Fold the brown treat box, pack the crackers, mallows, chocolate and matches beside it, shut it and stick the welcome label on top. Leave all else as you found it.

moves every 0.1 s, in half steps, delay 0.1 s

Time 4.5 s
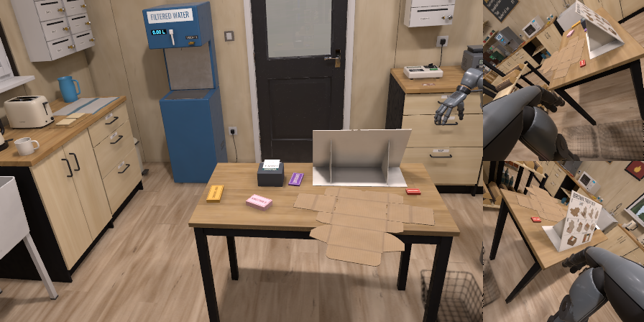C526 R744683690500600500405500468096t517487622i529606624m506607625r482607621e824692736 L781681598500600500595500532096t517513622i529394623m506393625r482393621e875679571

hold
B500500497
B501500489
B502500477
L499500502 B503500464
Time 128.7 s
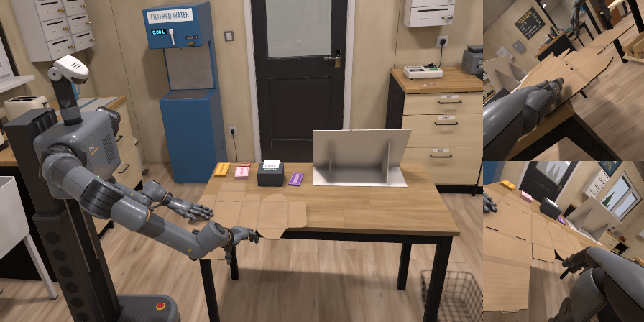C526 R478722520508598520561479576096t517488622i529606623m506607625r482607621e397627465 L423740590522597498403522512028t558396574i533357595m506347601r478356597e313690638

Li500501501m498523519
Li500500499m498523519
Li500500499m498523519
Li500501500m498523519
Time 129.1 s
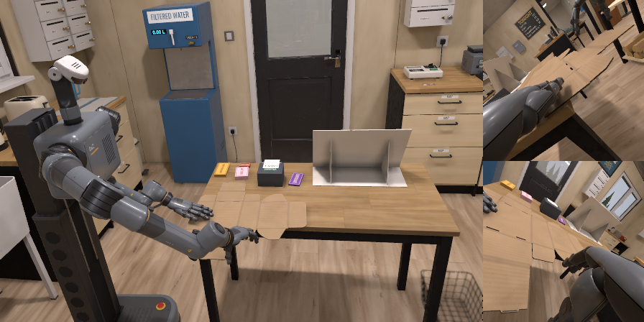C526 R478722520508598520561479576096t517488622i529606623m506607625r482607621e397627465 L423740590522597498403523512028t558396574i533357596m506347601r478356597e313690638

Li500500501m498523519
Lm498523519
Lm498523519
Lm498523519
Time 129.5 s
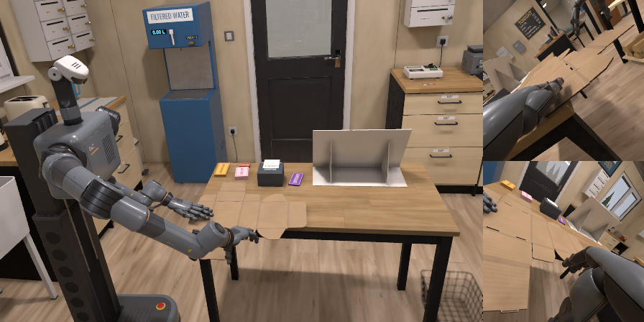C526 R478722520508598520561479576096t517488622i529606623m506607625r482607621e397627465 L423740590522597498403522512028t558396574i533356596m506347601r478356597e313690638

Li500499498m498523519
Lm498523519
Lm498523519
Li500500499m498523519
Lm498523519
Lm498523519
Li500499498m498523519
Rt505503501i500502499 Lm498523518
Rt532521502i501509496m500508499r500503499 Li500499497m498523518
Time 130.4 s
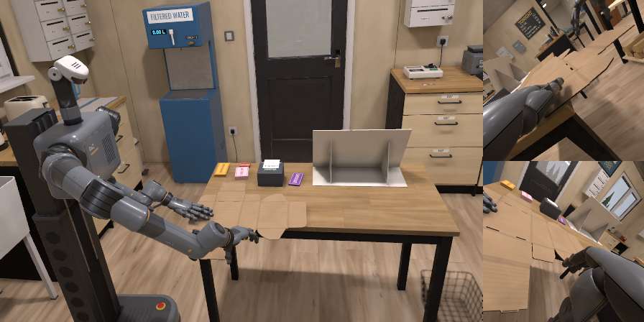C526 R478722520508598520561479576096t517488622i529606623m506607625r482607621e397627465 L424740590522597498403523512027t558396574i533358598m506347602r478356597e313690638

Rt556552491i503525485m500520496r499512495 Li500499497m498523518
Rt555579471i504534476m500535486r498524488 Li500499497m498523519
Rt521590455i503529477m500532484r497527484 Li500499496m498524519
Rt488571459i502516484m500521486r497524482 Li500498496m498524519
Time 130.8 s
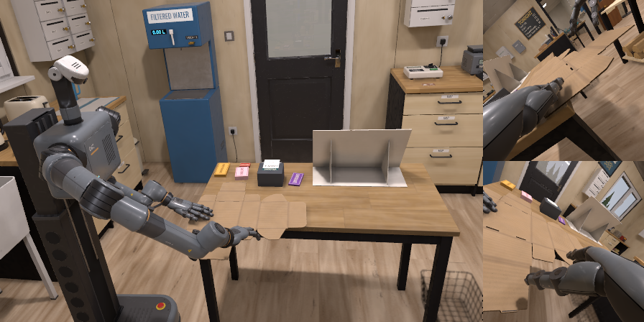C526 R478722520508598520561479576070t580546607i532631609m506634617r480624614e397627465 L424740590522597498403523512027t558396574i533358597m506348602r478356597e313690638

Rt477541476m500510491r498515487 Li500498495m498524519
Ri500503496m500507492r499508492 Li500499500m498524519
Rt492505498i500502498 Li500502503m498524520
Rt520489496 Li500502503m498524520
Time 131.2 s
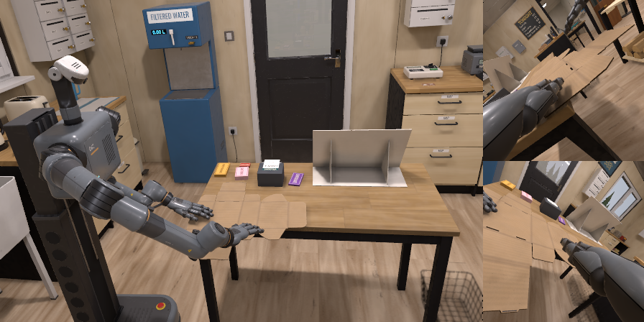C526 R478722520508598520561479576028t562601575i533642597m506650605r478643598e397627465 L424740590522597498403522512029t558396574i534355593m506348601r478356597e313690638

Rt524487496 Lm498524520
Rt525485496 Lm498523520
Rt523482495 Lm498523520
Rt521481494 Lm498523520
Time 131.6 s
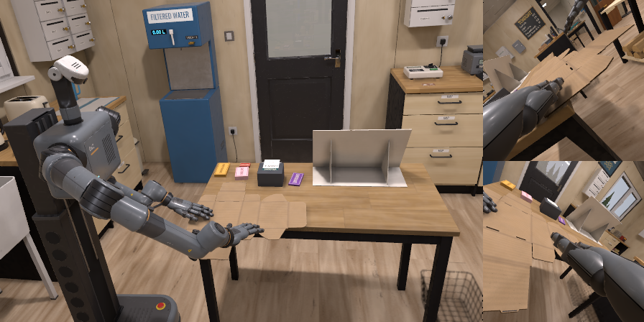C526 R478722520508598520561479576042t584589571i533643596m506653601r478644597e397627465 L423740590522597498403522512028t558396574i533357596m506347601r478356597e313690638

Rt520480493 Lm498524520
Rt518478491 Lm498523519
Rt516476490 Lm498523519
Rt513476489 Lm498523519
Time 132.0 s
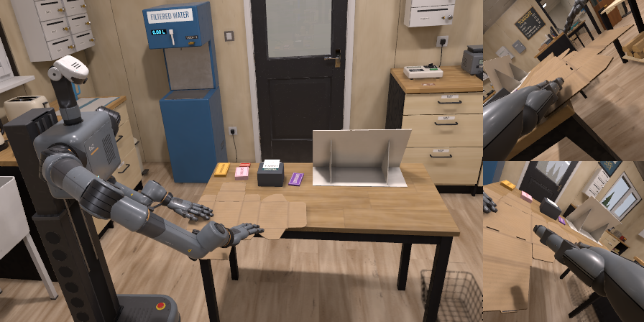C526 R478722520508598520561479576067t608565562i533643596m506653601r478644597e397627465 L423740590522597498403522512028t558396574i533357596m506347601r478356597e313690638

Rt511474488 Lm498523519
Rt509473487 Lm498523519
Rt507473487 Lm498523519
Rt504472486 Lm498523519
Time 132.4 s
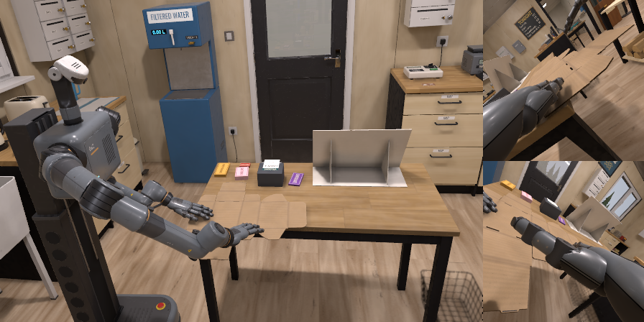C526 R478722520508598520561479576093t621538550i533643596m506653601r478644597e397627465 L423740590522597498403522512028t558396574i533357596m506347601r478356597e313690638

R501516498t501474487 L498514506m498523519
R500542497t499480490 L496492507m498523519e517508511
R497560495t499487493 L498480506m498523518e515506510
R495564493500502500500t499494497 L497482503m498520515e512504505
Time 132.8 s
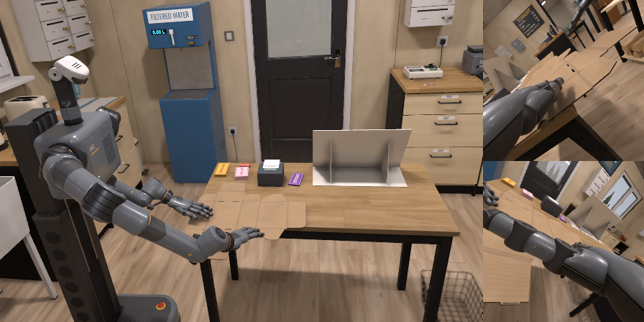C526 R478728519507598520561479576096t625505534i533643596m506653601r478644597e397630466 L423737590520598498403520512024t558396574i533357596m506354608r478356597e313690639

R497548495 L518488500501498508500m498517512e528514497
R497524497 L559498495500500503500m498513508
L577508492499502502500m498506504
L565520494499502502500m498500500e565524500
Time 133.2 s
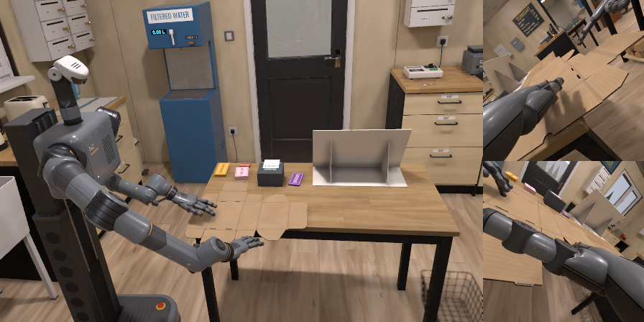C526 R477736519508598520562479576096t624501532i533643596m506653601r478644597e397638467 L431734590520598498403520512017t558396574i533357596m506368619r478356597e319693638

L538524498m498497499e546512510
L516520500m498497499e526506509
Lm498498499
L502510501m498498498
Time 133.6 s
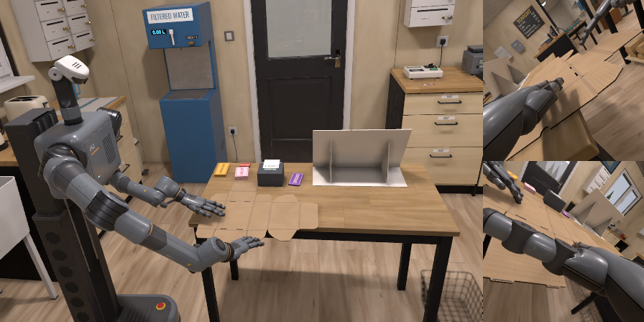C526 R477736519508598520562479576096t624501532i533643596m506653601r478644597e397638467 L438736589521598498403521512022t558396574i533357596m506358613r478356597e328696639

Lm498498498
Lm498498498
Lm498497498
R498500499 Lm498498498
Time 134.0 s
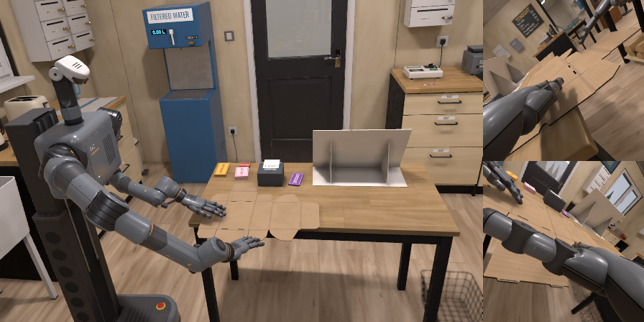C526 R477736519508598520562479576096t624501532i533643596m506653601r478644597e397638467 L438737589520598498403520512024t558396574i533357596m506354609r478356597e328696639

Lm498497497
Lm498498497
Lm498497496
Lm499496495
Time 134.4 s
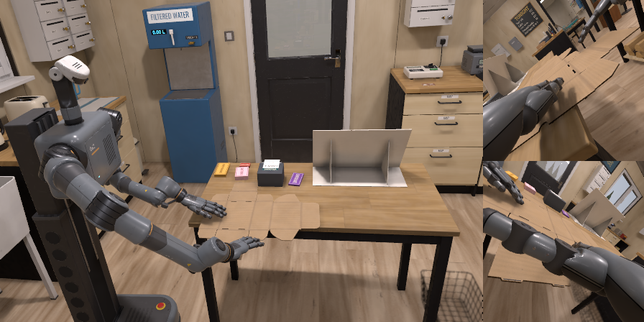C526 R477736518508598520562479576096t624501532i533643596m506653601r478644597e397638467 L438737589519598498403519512026t558396574i533357596m506351605r478356597e329696639

Lm500497497
L500504500
L500508500
L500512500
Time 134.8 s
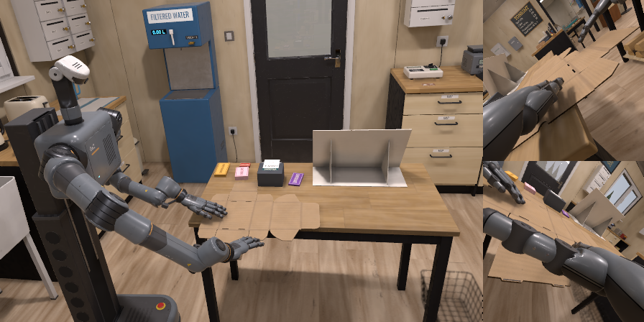C526 R477736518508598520562479576096t624501532i533643596m506653601r478644597e397638467 L438738589519598498403519512028t558396574i533357596m506347601r478356597e329696639

L500514500
L500514500
L500514500
L500514500i500501501
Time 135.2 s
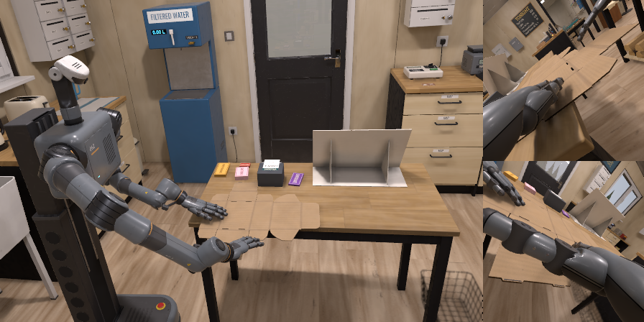C526 R477736518508598520562479576096t624501532i533643596m506653601r478644597e397638467 L438740589520598498403520512029t558396574i533357596m506345599r478355596e329696639

Lm500503503
Li500501502m500504504
Lm500504505
R504504501 Lm500503504r500501502
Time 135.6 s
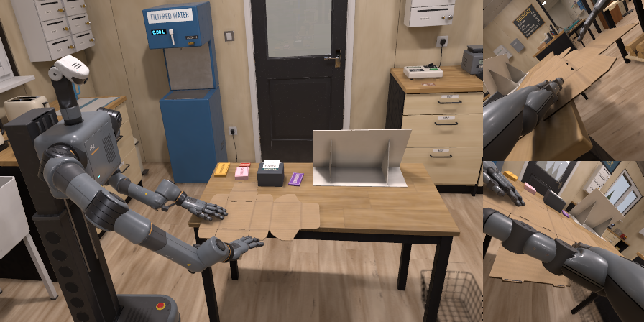C526 R477736518508598520562479576096t624501532i533643596m506653601r478644597e397638467 L438740589521598498403521512029t558396574i533357595m506345598r478355596e328696639

R524520502 L499512502r500502502
R546540502500502500500 L500516500i500501501m500505506
R557550503500504500500 L502520501
R555548509 L499520502m500506507r500502503
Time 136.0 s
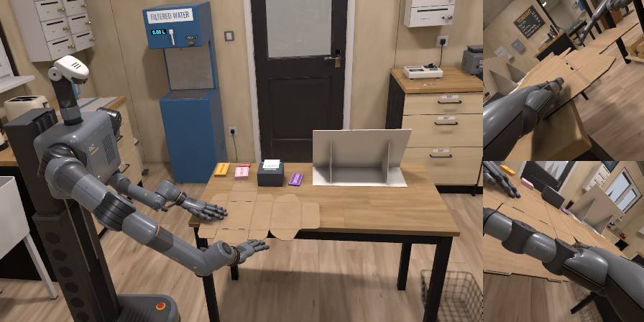C526 R483742519508598520562479575096t624501532i533643596m506653601r478644597e400643472 L438741589522597497403522512029t558396574i533356595m506345598r478355596e328696639

R539532538500502500500 L499522502i500502502m500507508
R523516566 L500522500i500503503r500503504
R514506574 L499524502i500503504m500508509r500502502
R512502570 L499524502i499504504m500509510
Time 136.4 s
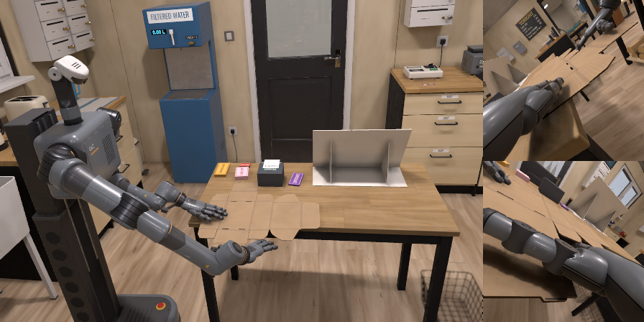C526 R490747527508598520563479575096t624501532i533643597m506653601r478644597e405652486 L438741589524597497404524512030t558396574i534356594m506344598r478354595e327696638

R512500567 L499526502i499504505r500503503
R513498563501498498500 L499526502m500510511r501505505
R519488539510494488500 L499526502i499505506m500510512r501505506
R523478514519488477500 Lm500511512
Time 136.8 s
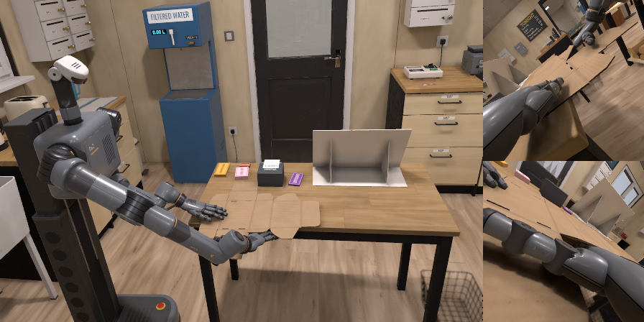C526 R492747542510597522562477575096t624501532i533642597m506653601r478644597e407654493 L439742589525597497404525512030t558396574i534355594m506344597r478354594e327696638

R513468497518484476500 Li499506506m500512513
R501458496511482481500 Li499506507m500513514r501506507
R488454498503478490500 Lm500513514
R475456502500476497500e508452468 Lm500514515
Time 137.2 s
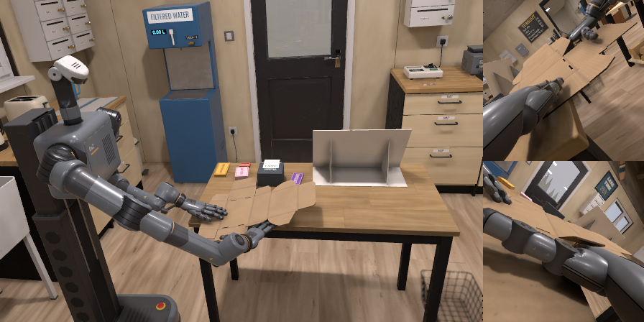C526 R494739543521592534548460578096t624501532i533641598m506653601r478644597e405657490 L439742589527596497404527512030t558396574i533357596m506344597r478355596e326696638

R465466507499476502500 Lm500515516
R460476511497476503500 Li499505505m500516516r501505505
R456492515497478503500 Lm500516517
R452506520499482502500 Lm500517518
